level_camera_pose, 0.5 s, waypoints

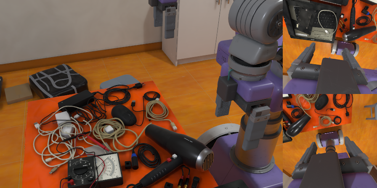R 63 347 877, 0 100 0, -28 0 96, 94. L 180 380 437, 0 100 0, -28 0 96, 94. Camera 656, -1 56 83, 100 2 0
R516587469500600500472500596094 L545595359500600500472500596094

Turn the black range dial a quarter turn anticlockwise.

R516599469 L545607359
